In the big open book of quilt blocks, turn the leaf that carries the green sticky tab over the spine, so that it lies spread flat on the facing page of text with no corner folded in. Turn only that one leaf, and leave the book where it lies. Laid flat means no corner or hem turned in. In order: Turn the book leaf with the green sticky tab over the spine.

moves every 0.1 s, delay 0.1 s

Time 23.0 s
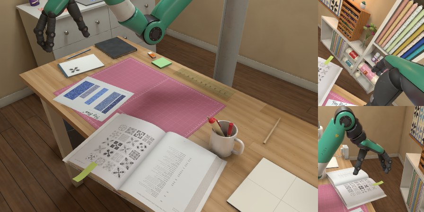C539 R421590451500600500430500429119t521486652i530630654m506630655

hold
Ri499500500m500498500
Ri497500500m500476498
Ri494500500m501446482
Ri493500499m502433454
Rm502451448
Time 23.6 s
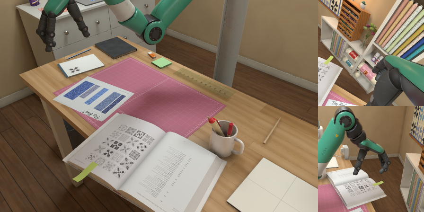C539 R421590451500600500430500429102t521486652i525629653m506589645

Rm502479463
hold
Rm501498492
Ri499499500m500499494
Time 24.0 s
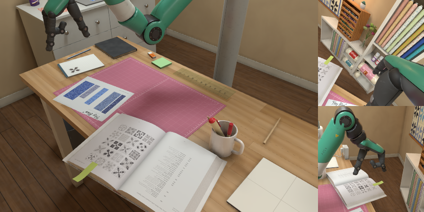C539 R421590451500600500430500429083t521486652i522625654m508555598

R500501498500501499500t500506501i499494500
R501504495499502498500t500511501i500489500
R502508488498504497500t500513501i500492499
R503513481498506495500t500513500
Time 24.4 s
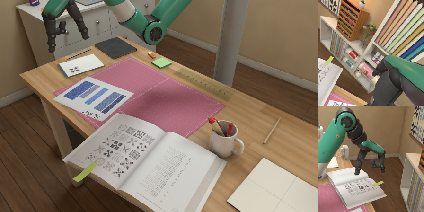C539 R421592449502600499428501430069t522495653i521614656m508554593

R503519474497508492500t500512500i500494499
R504523468495510490500t500513500i500489500
R505526463495512490500t500513500i500488500
R506527462495513490500t500511500i500488500
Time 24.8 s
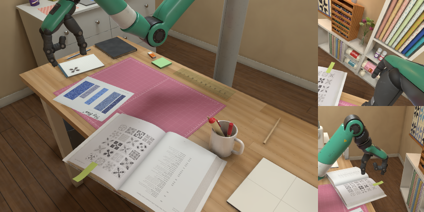C539 R423600437515599493420508440049t522510653i522605655m508554593

R506527461494513489500t500510500i500488500
R505527461494513489500t500509500i500495500
R504527461494513489500t500508500i500495500
R504526461494513489500t500502500i500495500
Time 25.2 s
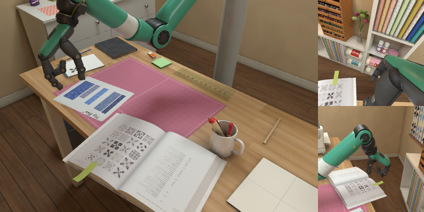C539 R426612419529594481412519456031t521522653i522593655m508554593

R504526462494514489500t501513498i503481497m500500497
R504526461494514489500t500501500i500499500m500501500
R504528461494513489500t500511498i501491498m500501499
R503528461494513490500t499495501i498509501m500500502
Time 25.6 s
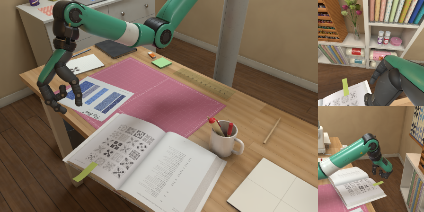C539 R428624401540585467410532472019t522530653i523584654m508554592

R502527462494513490500m500500501
R502527464494513490500i499507501
R501525468495511492500
R500523474496509494500
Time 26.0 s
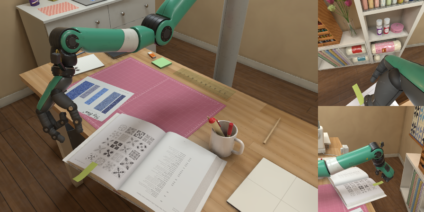C539 R430636384547575454412545485025t521526653i522590654m508554593

R500519479496508496500
R500516484497506497500
R499512489498503498500
R498507493499502499500
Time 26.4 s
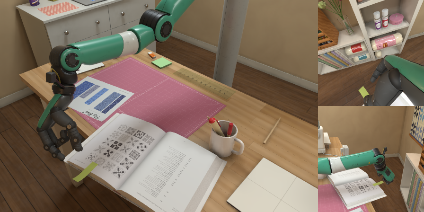C539 R430644376547570446415551491026t521526653i522590654m508554593

R499504497
hold
hold
hold
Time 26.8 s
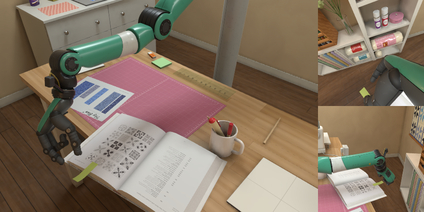C539 R429645374547569445415552492026t521526653i522590654m508554593

R500501499
R502504498
R504508497
R506515496
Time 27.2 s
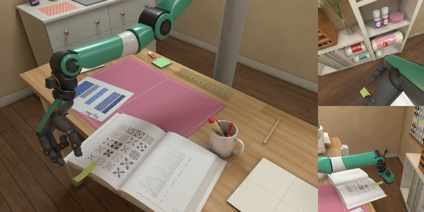C539 R430646374547569445415551492026t521526653i522590654m508554593

R508519495
R509520495
R509518494
R509515494
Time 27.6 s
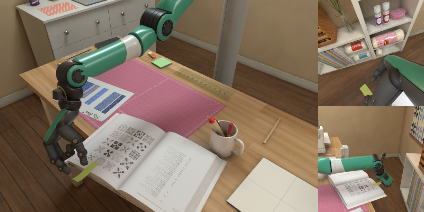C539 R433654372547569445415552492026t521526653i522590654m508554593

R508511495
R508507495
R509503494
R509500495
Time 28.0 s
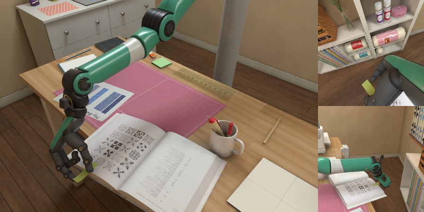C539 R437659369547569445415551492026t521526653i522590654m508554593

R507499496500500501500
R504497498500499502500
R502494499501497503500t500504500i500498500
R500492501502496504500t501510500i501493500
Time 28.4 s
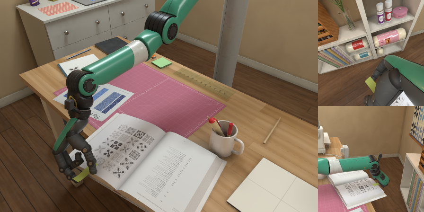C539 R440658368546571446414550491025t521526653i522590654m508554593

R499491501502496504500t500513500i501489501
R499491502502495504500t500512500i501489501
R499491503501495504500t500501500i500499500
R500492504501496505500t501506498i501493498m500500498
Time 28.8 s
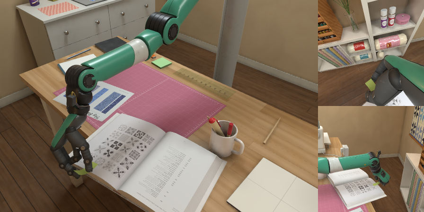C539 R439654369545575451411544486007t521539653i523579656m508554593

R500493504502496504500t500502500i501496500m500500499
R499494503502496503500t500505499i501493499
R498496503501497503500t500507498i501491498m500500497
R500498502t500499500i500499500m500500501
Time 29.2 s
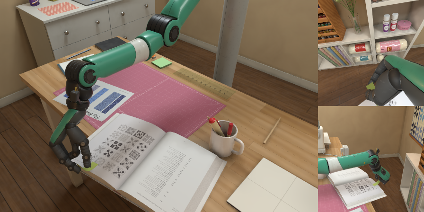C539 R439652371543579456410539482001t522542653i524573654m509554592

Rt500502500i500497500m500499500
R500500500t499496502i499505502m500500503
Rt500501500i500499500m500500501
Rt500500501i500500501
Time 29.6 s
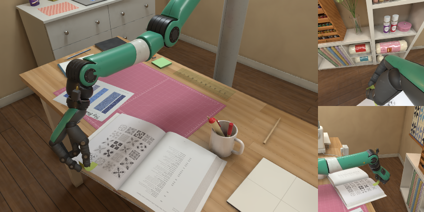C539 R439651371542579456409538482000t521543653i524572655m509554593

Rt500505500i501495500
hold
Rt500505500i501494500
Rt500504500i500495500
Rt500504500i501494499
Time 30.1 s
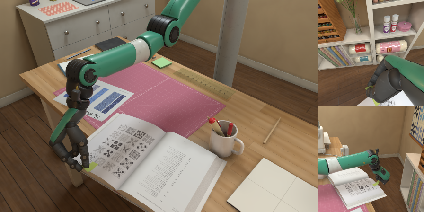C539 R439651371542579456409538482000t521547653i525568655m509554593

Rt500505500
Rt500506500
Rt500505498i500494498
Rt501511496i502488496m500500498
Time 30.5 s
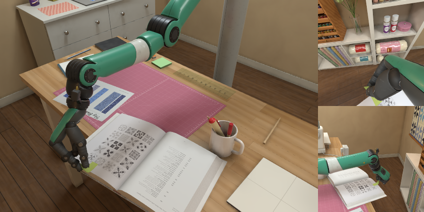C539 R439651371542579456409538482000t521548654i525567656m509554593

Rt502516494i503482494m500499496
Rt502518494i503481493
R501498499500500501500m500500496
R502495499501500502500m500500496
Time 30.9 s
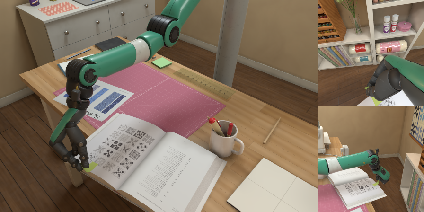C539 R439651371542579456409538482000t521548654i525565655m509553589

R503492499501500503500m500500496
R506490498501500504500m500500496
R506488498502500505500m500500496
R507485496502500506500m500500496
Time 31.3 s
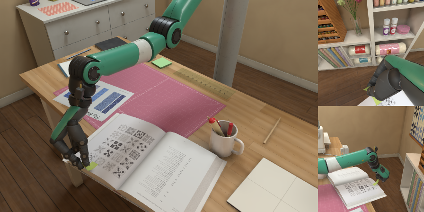C539 R440648370539581457408534482000t520549654i525565655m509554585

R509486495503500506500m500500497
R509487494503500506500m500501497
R508489495502501506500
R507493496502501504500m500502499
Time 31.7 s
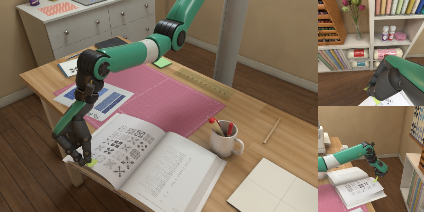C539 R443642368531586460405526484000t520549654i525565655m509554580

R503496498501500502500m500501499
hold
hold
hold
